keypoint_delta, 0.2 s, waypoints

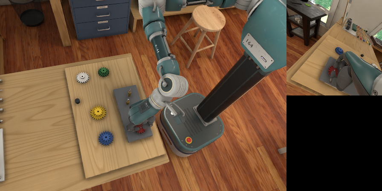R 90 730 244, 9 98 -16, -95 4 -30, 5, tips 18 32 107, 18 59 108, 6 45 62, -10 42 56, -22 42 51. Base. Camera 771, 12 88 46, 99 -14 0

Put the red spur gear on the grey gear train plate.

R505494506492500489482497487t500496500i499505500m500499501r500499501l501498501 B500500500
